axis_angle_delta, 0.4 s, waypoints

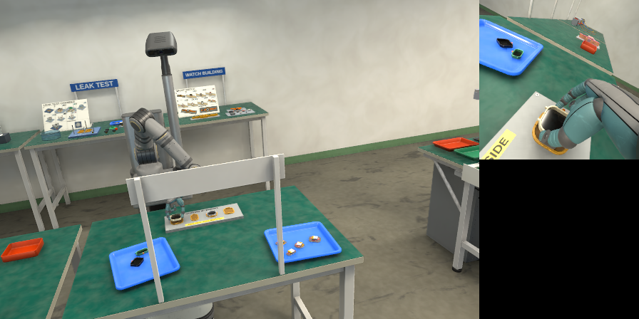R 385 92 41, 38 -3 -93, -1 -100 3, 27, tips 13 12 104, 13 65 105, 5 38 53. Base. Camera 1790 105 777, -92 19 -34, 23 97 -9

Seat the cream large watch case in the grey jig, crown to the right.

position: 0.0 0.2 -1.2; rotation: 0.11 0.91 0.40 1.3; gripper: 1.2; thumb: 0.1 1.2 -0.2; index: 0.1 -1.1 -0.2; middle: 0.0 0.0 0.0
base: 0.0 0.0 0.0
